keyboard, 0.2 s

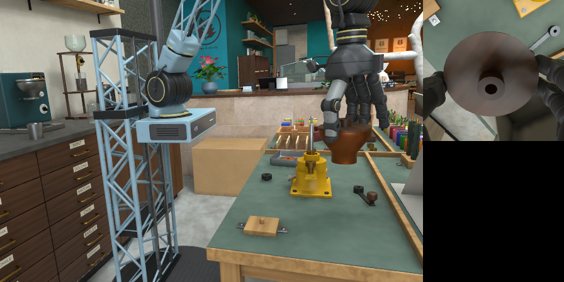R 297 136 687, 1 100 -1, 78 0 62, 103, tips 0 -68 176, 30 55 178, 0 58 178, -30 104 172. Camera 349, -1 21 98, 100 6 0

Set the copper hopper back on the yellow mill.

> a5 r35 w42 e6 x15 index 0 1 0 ring 0 1 -1
